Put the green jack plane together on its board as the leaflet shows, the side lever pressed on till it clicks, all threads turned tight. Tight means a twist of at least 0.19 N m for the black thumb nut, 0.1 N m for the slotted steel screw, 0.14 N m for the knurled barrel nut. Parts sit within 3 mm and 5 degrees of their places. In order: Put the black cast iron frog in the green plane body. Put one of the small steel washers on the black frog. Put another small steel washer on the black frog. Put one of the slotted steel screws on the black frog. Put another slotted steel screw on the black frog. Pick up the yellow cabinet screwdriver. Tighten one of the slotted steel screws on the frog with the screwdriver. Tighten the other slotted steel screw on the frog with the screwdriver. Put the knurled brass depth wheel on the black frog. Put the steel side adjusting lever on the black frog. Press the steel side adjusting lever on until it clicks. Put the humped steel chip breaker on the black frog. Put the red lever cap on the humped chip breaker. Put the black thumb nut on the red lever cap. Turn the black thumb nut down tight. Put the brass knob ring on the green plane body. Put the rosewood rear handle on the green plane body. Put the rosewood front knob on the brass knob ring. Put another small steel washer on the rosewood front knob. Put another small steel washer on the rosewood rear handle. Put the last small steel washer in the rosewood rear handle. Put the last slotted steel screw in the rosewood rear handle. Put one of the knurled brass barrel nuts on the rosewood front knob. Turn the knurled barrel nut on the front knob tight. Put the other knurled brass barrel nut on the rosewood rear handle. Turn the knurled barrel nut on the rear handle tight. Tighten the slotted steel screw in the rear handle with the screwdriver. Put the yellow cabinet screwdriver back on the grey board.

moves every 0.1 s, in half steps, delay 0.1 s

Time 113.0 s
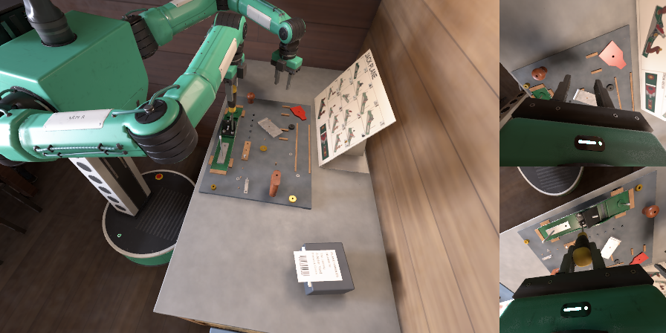C554 R489625416500600500533499595028e462579327 L539646463500600500578500438047e475587530

R498500498502514500500
R498500500500546500500
R496500499500580500500
R496500499500596498500
R496500499500602498500
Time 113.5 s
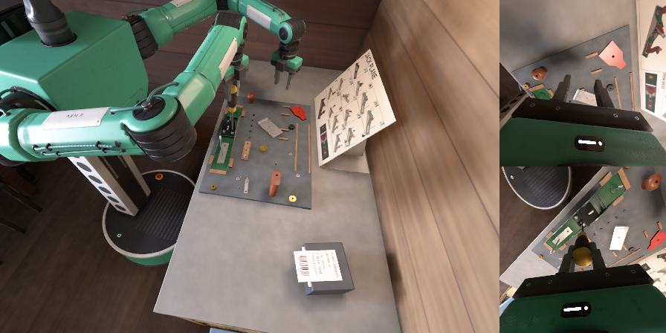C554 R489625416500600500569500572028e462577327 L539646463500600500578500438047e475587530

R496500499500606498500e495480503
R498502500500606498500
R498502500500606498500
R498502500500606498500e491474502
R498502498500604498500
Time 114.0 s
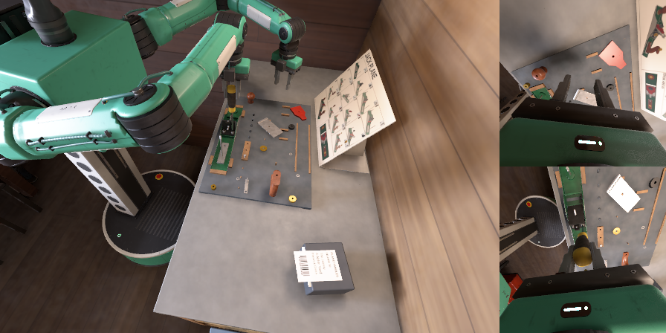C554 R488625416499600500596501471028e460570328 L539646463500600500578500438047e475587530

R498502498500606498500
R498502498500606498500
R498502500498604498500
R498502500498606498500
R498502498498606498500
